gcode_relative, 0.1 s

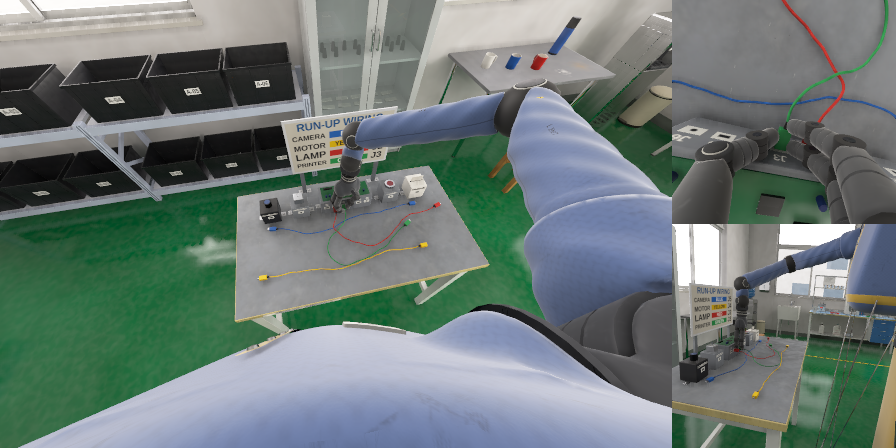R 729 -101 61, -2 7 -100, -33 94 7, 9, tips 0 -18 176, 15 13 177, -15 14 178. Camera 127 -12 883, 53 -4 -85, -9 -100 0

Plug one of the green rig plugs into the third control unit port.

G91 G1 X-0.2 Y-0.1 Z-0.5 A0.0 B0.0 C0.0 S0.0
M100 (thumb) 0.0 -9.6 3.4
M100 (index) 0.0 9.0 2.7
M100 (middle) 0.0 9.9 2.4
